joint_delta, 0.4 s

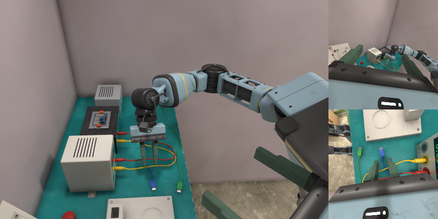R joints 94 72 -61 103 -71 79 -62, 481 -332 855, 0 51 -86, 100 -2 -1, 26. L joints 120 43 -51 137 61 -48 -132, 418 10 1207, 48 -87 -7, -88 -48 -1, 110. Torso joints 334. Base. Camera 573 180 1469, -20 -77 -61, -98 21 5

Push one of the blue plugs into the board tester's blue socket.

R470488487522472456517500 B500500500
